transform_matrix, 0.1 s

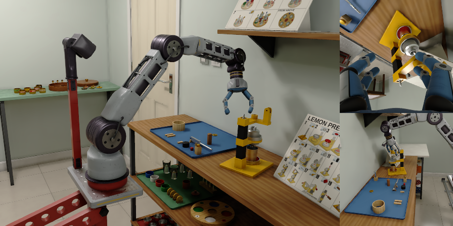R 914 -75 1065, -16 -38 -91, 79 -60 11, 86, tips 19 -53 147, 18 49 147, -18 49 147, -18 -49 147. Base. Camera -102 -1180 1449, 49 83 -26, 86 -50 1
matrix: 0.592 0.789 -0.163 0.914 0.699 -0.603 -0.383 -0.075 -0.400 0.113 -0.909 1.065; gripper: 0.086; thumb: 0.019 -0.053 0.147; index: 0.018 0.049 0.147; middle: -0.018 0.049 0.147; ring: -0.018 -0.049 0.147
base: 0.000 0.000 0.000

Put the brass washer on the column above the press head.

matrix: 0.352 0.930 -0.106 0.934 0.855 -0.366 -0.368 -0.040 -0.381 0.039 -0.924 1.042; gripper: 0.069; thumb: 0.019 -0.045 0.147; index: 0.018 0.038 0.138; middle: -0.018 0.038 0.138; ring: -0.018 -0.038 0.139
